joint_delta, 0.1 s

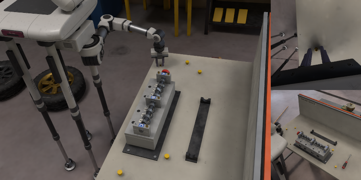R joints -105 91 97 116 91 84 60, 535 326 836, -1 -1 -100, 94 33 -1, 28. Torso joints 616. Base. Camera 1005 -1088 1997, -32 66 -68, 93 34 -11

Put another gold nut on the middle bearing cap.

R500500500500500500500472 B500500500
